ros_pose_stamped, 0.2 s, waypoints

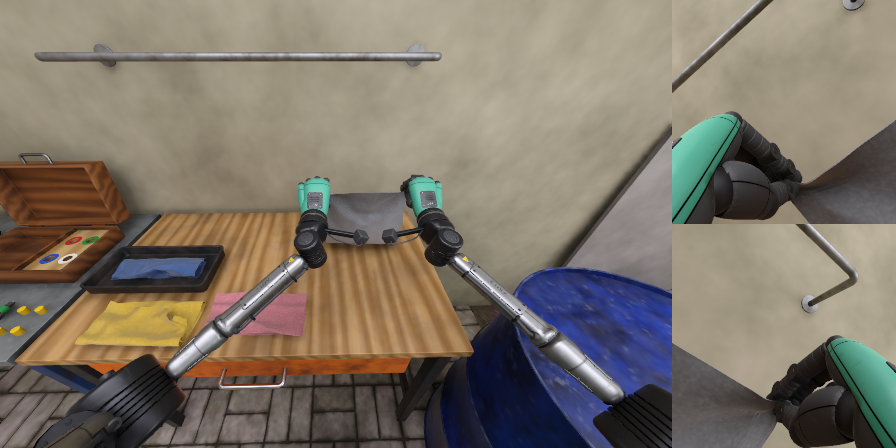R 657 -194 1085, 89 1 -45, 45 1 89, 0, tips 14 49 121, 23 52 126, 4 53 126, -13 47 121, -27 49 109. L 652 33 1085, 89 0 -46, -46 0 -89, 0, tips 15 -44 124, 22 -52 126, 4 -45 125, -13 -47 121, -28 -49 110. Base. Head 0 34. Camera 112 0 1390, 79 0 -61, 0 -100 0
right_pose: {position: {x: 0.6570, y: -0.1945, z: 1.0852}, orientation: {x: 0.597, y: 0.609, z: 0.370, w: 0.370}}
right_gripper: {position: 0.0000}
right_thumb: {thumb_x: 0.0140, thumb_y: 0.0489, thumb_z: 0.1208}
right_index: {index_x: 0.0234, index_y: 0.0517, index_z: 0.1257}
right_middle: {middle_x: 0.0040, middle_y: 0.0530, middle_z: 0.1257}
right_ring: {ring_x: -0.0128, ring_y: 0.0471, ring_z: 0.1213}
right_little: {little_x: -0.0272, little_y: 0.0491, little_z: 0.1094}
left_pose: {position: {x: 0.6520, y: 0.0333, z: 1.0846}, orientation: {x: -0.604, y: 0.603, z: -0.369, w: 0.367}}
left_gripper: {position: 0.0000}
left_thumb: {thumb_x: 0.0151, thumb_y: -0.0439, thumb_z: 0.1242}
left_index: {index_x: 0.0224, index_y: -0.0519, index_z: 0.1262}
left_middle: {middle_x: 0.0038, middle_y: -0.0453, middle_z: 0.1248}
left_ring: {ring_x: -0.0129, ring_y: -0.0473, ring_z: 0.1211}
left_little: {little_x: -0.0278, little_y: -0.0493, little_z: 0.1097}
base: {forward: 0.0000, left: 0.0000, turn_left: 0.000}
head: {pan: -0.001, tilt: 0.601}

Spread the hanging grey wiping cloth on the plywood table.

right_pose: {position: {x: 0.6554, y: -0.1946, z: 1.0829}, orientation: {x: 0.598, y: 0.611, z: 0.367, w: 0.367}}
right_thumb: {thumb_x: 0.0185, thumb_y: 0.0705, thumb_z: 0.1089}
right_index: {index_x: 0.0192, index_y: 0.0334, index_z: 0.1165}
right_middle: {middle_x: 0.0046, middle_y: 0.0432, middle_z: 0.1199}
right_ring: {ring_x: -0.0127, ring_y: 0.0469, ring_z: 0.1213}
right_little: {little_x: -0.0276, little_y: 0.0494, little_z: 0.1093}
left_pose: {position: {x: 0.6503, y: 0.0333, z: 1.0820}, orientation: {x: -0.605, y: 0.605, z: -0.367, w: 0.366}}
left_thumb: {thumb_x: 0.0200, thumb_y: -0.0765, thumb_z: 0.1063}
left_index: {index_x: 0.0186, index_y: -0.0305, index_z: 0.1160}
left_middle: {middle_x: 0.0049, middle_y: -0.0372, middle_z: 0.1205}
base: {forward: 0.0001, left: 0.0000, turn_left: 0.000}
